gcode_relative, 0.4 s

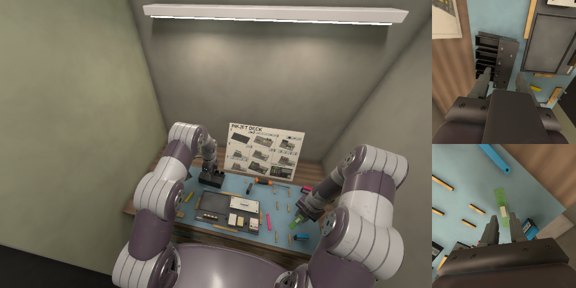R 384 -327 70, -1 0 -100, -71 -70 0, 26. L 520 139 103, 0 0 -100, -99 14 0, 56. Base. Camera 24 14 842, 70 13 -70, 18 -98 0

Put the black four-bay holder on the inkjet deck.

T2 G91 G1 X-0.2 Y0.1 Z-11.8
